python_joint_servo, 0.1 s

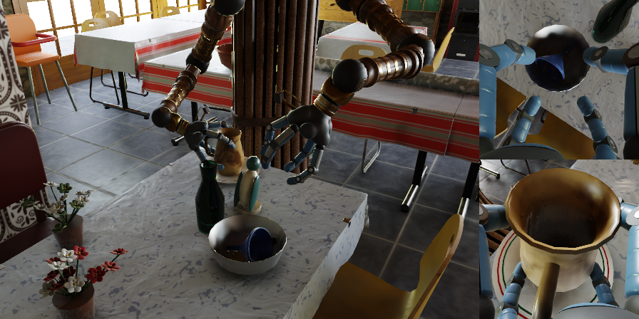R joints -9 -51 40 120 93 -91 28, 192 -274 103, 28 85 -45, 62 -52 -59, 119, tips 0 -62 177, 63 6 178, 2 77 179, -77 -5 179. L joints 8 72 -79 70 -88 66 -93, 734 -241 308, -8 -57 -82, -84 -41 36, 90, tips 0 56 179, 55 0 179, 0 -54 179, -55 0 179. Torso joints 420. Camera 1661 -555 816, -87 20 -45, 22 98 0
right.servo_j([-0.164, -0.886, 0.705, 2.091, 1.623, -1.596, 0.484])
right.gripper.move(0.119)
right.move_thumb(0.000, -0.062, 0.177)
right.move_index(0.063, 0.006, 0.178)
right.move_middle(0.002, 0.077, 0.179)
right.move_ring(-0.077, -0.005, 0.179)
left.servo_j([0.133, 1.265, -1.380, 1.216, -1.529, 1.159, -1.625])
left.gripper.move(0.090)
left.move_thumb(0.000, 0.056, 0.179)
left.move_index(0.055, 0.000, 0.179)
left.move_middle(0.000, -0.054, 0.179)
left.move_ring(-0.055, 0.000, 0.179)
torso.move(0.420)

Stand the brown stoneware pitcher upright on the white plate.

right.servo_j([-0.165, -0.886, 0.705, 2.091, 1.623, -1.595, 0.485])
right.gripper.move(0.105)
right.move_thumb(0.000, -0.037, 0.171)
right.move_index(0.021, -0.001, 0.165)
right.move_middle(-0.002, 0.035, 0.171)
right.move_ring(-0.033, -0.001, 0.170)
left.gripper.move(0.091)
left.move_middle(0.000, -0.055, 0.179)
